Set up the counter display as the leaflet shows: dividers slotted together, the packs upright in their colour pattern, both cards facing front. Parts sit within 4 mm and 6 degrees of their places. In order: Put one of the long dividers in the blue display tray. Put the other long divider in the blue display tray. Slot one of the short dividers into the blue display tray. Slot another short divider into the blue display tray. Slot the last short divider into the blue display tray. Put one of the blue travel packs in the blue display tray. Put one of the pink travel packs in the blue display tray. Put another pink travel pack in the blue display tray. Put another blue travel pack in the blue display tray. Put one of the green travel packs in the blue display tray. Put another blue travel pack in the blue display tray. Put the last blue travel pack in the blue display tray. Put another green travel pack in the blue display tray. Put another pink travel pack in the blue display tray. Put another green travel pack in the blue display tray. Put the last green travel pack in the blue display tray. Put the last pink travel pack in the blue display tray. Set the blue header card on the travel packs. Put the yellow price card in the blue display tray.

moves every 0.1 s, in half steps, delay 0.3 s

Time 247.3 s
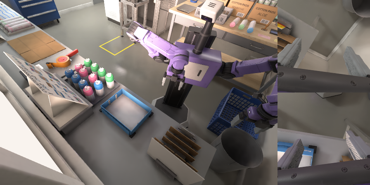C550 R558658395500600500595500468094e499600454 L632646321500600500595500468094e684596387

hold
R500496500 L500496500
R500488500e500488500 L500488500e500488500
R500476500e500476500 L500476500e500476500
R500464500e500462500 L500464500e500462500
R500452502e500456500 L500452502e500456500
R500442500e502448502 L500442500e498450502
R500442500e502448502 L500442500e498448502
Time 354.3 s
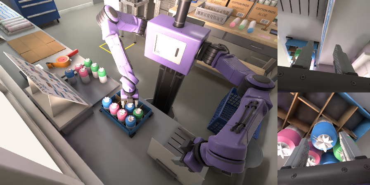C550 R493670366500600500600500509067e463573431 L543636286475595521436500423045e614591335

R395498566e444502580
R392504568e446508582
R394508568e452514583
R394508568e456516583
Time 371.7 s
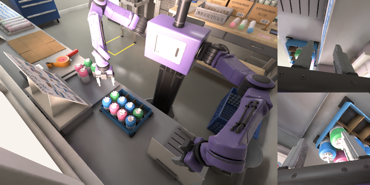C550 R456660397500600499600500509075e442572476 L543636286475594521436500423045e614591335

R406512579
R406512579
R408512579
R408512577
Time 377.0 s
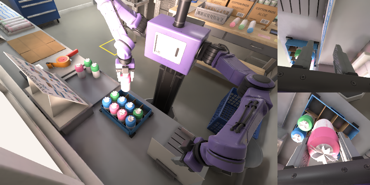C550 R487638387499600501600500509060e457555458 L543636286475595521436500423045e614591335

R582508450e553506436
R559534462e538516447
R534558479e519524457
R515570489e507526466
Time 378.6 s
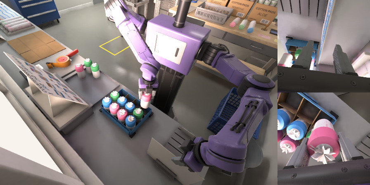C550 R517655368500600500600500509060e475560431 L543636286475595521436500423045e614591335

R500588502e506544468
R500566502
R500542500
R500520500
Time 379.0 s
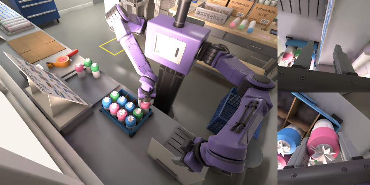C550 R517673368500600501600500509060e476569424 L543636286475595521436500423045e614591335

R500508500500500500510
R500502502500500500507
hold
hold
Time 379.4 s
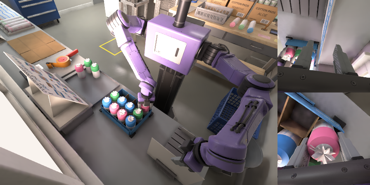C550 R517681368500600500600500509060e477574421 L543636286475595521436500423045e614591335

R500492500
R500460500
R500422500
R494392506e485446543
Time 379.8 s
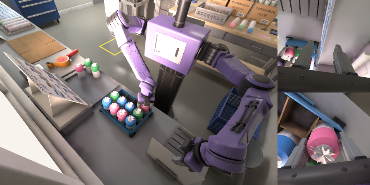C550 R517681368500600500600500509067e477574420 L543636286475595521436500423045e614591335

R483390517500500500508e474446554
R455422543e457456565
R427464567e442468574
R407496585502500500500e431480583
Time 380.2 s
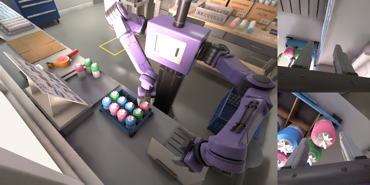C550 R516666369500600500600500509068e476567425 L543636286475595521436500423045e614591335

R403506589e431488587
R403508591e435494593
R405508591e438500600
R405508591e444506606
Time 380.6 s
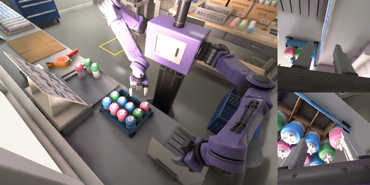C550 R503659381500600499600500509075e466560439 L543636286475595521436500423045e614591335

R403508591e449512612
R403508591e455520617
R403508591e460528623
R405508591e468538628
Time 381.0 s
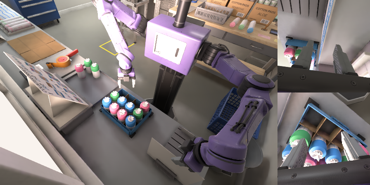C550 R485661397500600499600500509075e454559458 L543636286475594521436500423045e614591335

R405508589e478548631
R405508591e490558634
R407508587e498568628
R431508567e503562596
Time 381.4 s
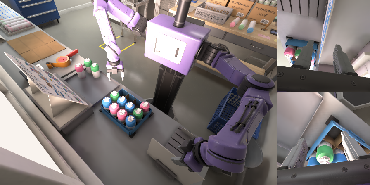C550 R467662414501600499600499509075e446565482 L543636286475595521436500423045e614591335

R454506547e503560568
R467504532e496600558
R476502526e496666558
R474504526
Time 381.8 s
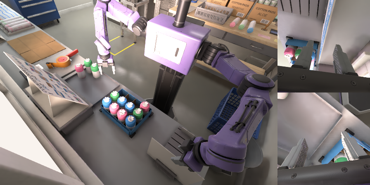C550 R452663427501600499600499509075e445577506 L543636287475595521436500423045e614591335

R468506530
R457508539
R437508559502500502500e545578536
R420508578e555564544
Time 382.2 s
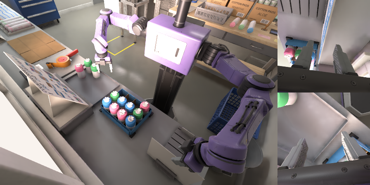C550 R447663433501600499600499509075e445605517 L543636286475595521436500423045e614591335

R407508591e557556542
R409508589e548546530
R422508576e533532517
R444506556e521520510
